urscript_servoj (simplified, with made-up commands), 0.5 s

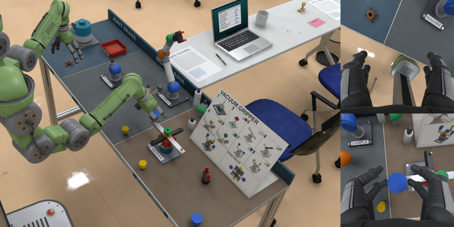R joints -17 9 45 58 143 98 -106, 666 -50 146, 50 2 -86, 4 -100 0, 59, tips 18 -38 146, 18 38 146, -18 31 146, -18 -30 146. L joints 38 -8 86 33 125 142 -152, 440 476 185, 3 0 -100, 53 -85 1, 126, tips 18 74 147, 18 -74 147, -18 -74 147, -18 74 147. Torso joints 739. Base. Camera -2 -1156 1400, 40 60 -70, 87 -50 7
right: servoj([-0.2992, 0.1488, 0.7863, 1.0051, 2.4883, 1.7147, -1.8453])
right: rq_move(135)
right: set_thumb([0.018, -0.038, 0.146])
right: set_index([0.018, 0.038, 0.146])
right: set_middle([-0.018, 0.031, 0.146])
right: set_ring([-0.018, -0.030, 0.146])
left: servoj([0.6687, -0.1349, 1.5089, 0.5685, 2.1897, 2.4793, -2.6471])
left: rq_move(0)
left: set_thumb([0.018, 0.074, 0.147])
left: set_index([0.018, -0.074, 0.147])
left: set_middle([-0.018, -0.074, 0.147])
left: set_ring([-0.018, 0.074, 0.147])
set_torso([0.739])
set_base([0.000, 0.000, 0.0000])

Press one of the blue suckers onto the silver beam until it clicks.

right: servoj([-0.3005, 0.1554, 0.8297, 1.0068, 2.4573, 1.7837, -1.8818])
right: rq_move(136)
right: set_thumb([0.018, -0.037, 0.146])
right: set_middle([-0.018, 0.037, 0.147])
right: set_ring([-0.018, -0.037, 0.147])
set_base([0.000, 0.000, -0.0001])
